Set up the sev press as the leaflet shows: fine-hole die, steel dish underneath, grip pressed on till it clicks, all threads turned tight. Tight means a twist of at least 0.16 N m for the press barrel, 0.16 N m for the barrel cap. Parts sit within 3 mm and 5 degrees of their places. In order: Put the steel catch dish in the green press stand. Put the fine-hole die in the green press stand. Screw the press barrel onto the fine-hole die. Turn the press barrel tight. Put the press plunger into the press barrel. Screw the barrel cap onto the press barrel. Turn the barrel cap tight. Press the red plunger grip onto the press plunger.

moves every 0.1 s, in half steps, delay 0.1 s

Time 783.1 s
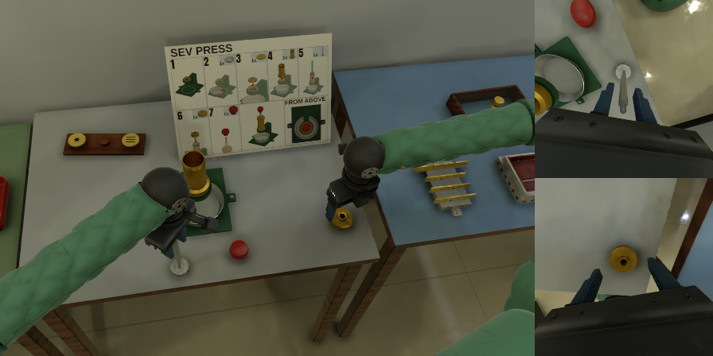C556 R562760404500600500588500548081e686684416 L465744369500600500452500413023e384696272

L501496497
hold
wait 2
L499488498502498499500
L499476498
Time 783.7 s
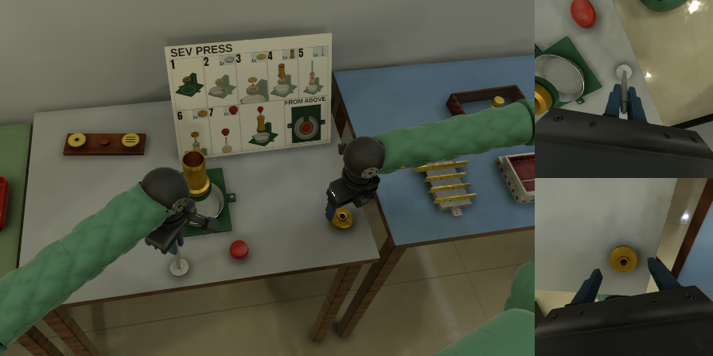C556 R562760404500600500588500548081e686684416 L465744368500600500452500412013e384696273

L501450497500496500500
L501422497500492500500
L502404499500490500500e508456509
L500396500500490500500
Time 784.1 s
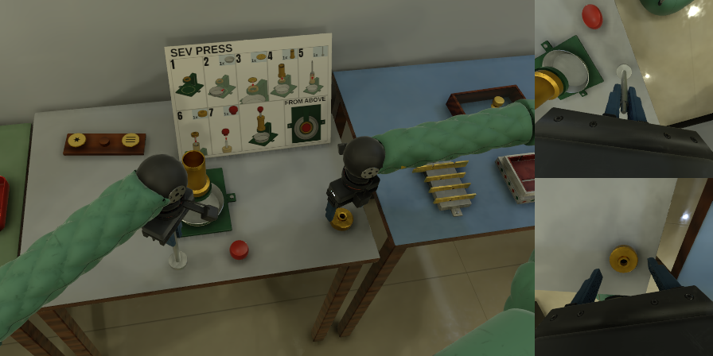C556 R562760404500600500588500548081e686684416 L465732368500600500456500410013e384692272

L500394500500490500500
L500394504500490500500
L503398517500488500500e516452528
L508400533500486500500e523446540
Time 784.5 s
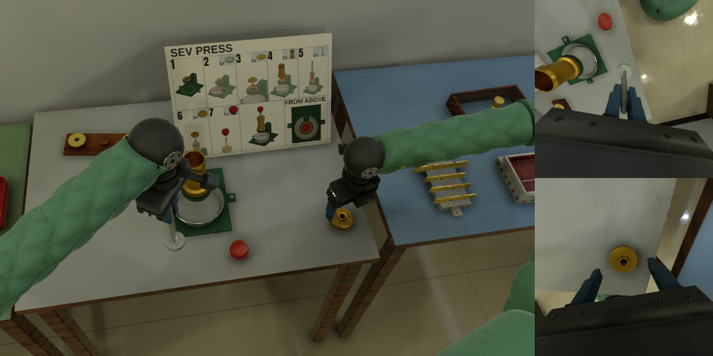C556 R562760404500600500588500548081e686684416 L465709370500600500463500407013e386681274

L510412550500482500500
L512422565501480502500
L516440579501480502500e541446566
L517454585502482499500e548432562
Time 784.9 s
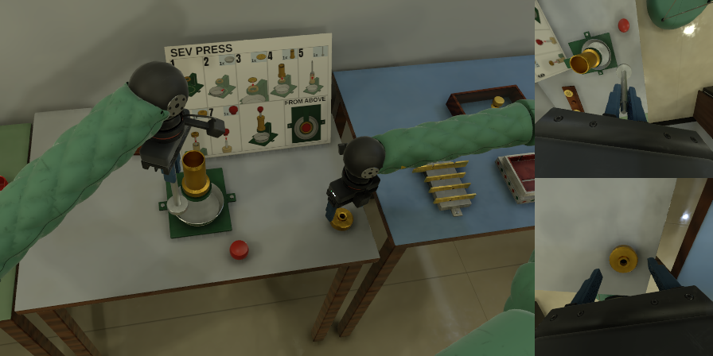C556 R563760404500600500588500548081e686684416 L467691382500600499476499403013e392670284

L518462587502482499500e548450567
L517472580503482501500
L514482575501484502500
L510490564500486500500
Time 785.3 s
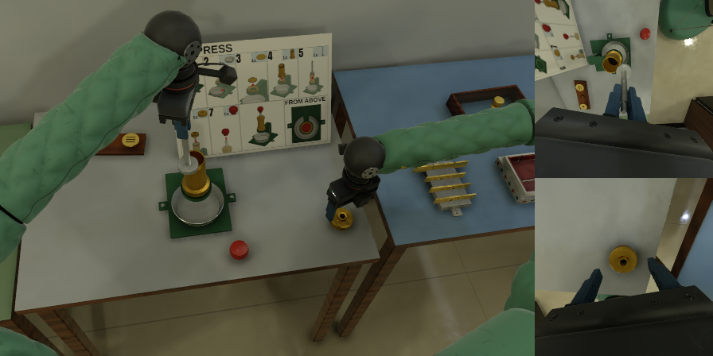C556 R563761404500600500588500548081e686684416 L471685401500600500490500401013e402658298

L507510540502490499500
L503526512503494501500
L499526498e500512507
L500514496e500510507
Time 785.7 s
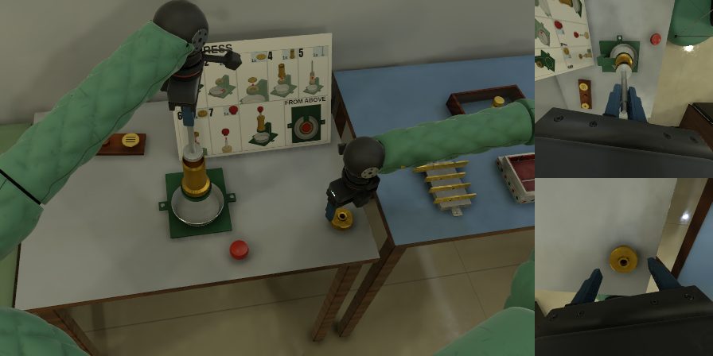C556 R562760404500600500588500548081e686684416 L473688409500600500496500400013e406659305

L500504496e502510511
hold
hold
hold
hold
